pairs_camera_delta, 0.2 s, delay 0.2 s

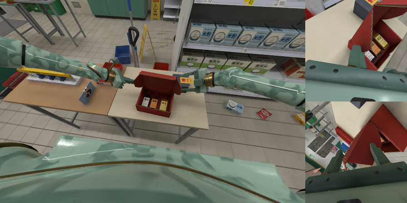R 167 -103 564, -73 -2 68, 23 93 27, 70. L -120 -118 606, 70 7 71, 42 77 -49, 0. Base. Camera 1451, 0 -51 -86

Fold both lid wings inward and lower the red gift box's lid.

R: position x=-3 y=-17 z=-24 rotation rx=+5.4 ry=-8.5 rz=-6.5 | L: position x=+4 y=-12 z=+3 rotation rx=+2.1 ry=+1.1 rz=+1.9 | base forward=+0 left=+0 turn_left=+0.0
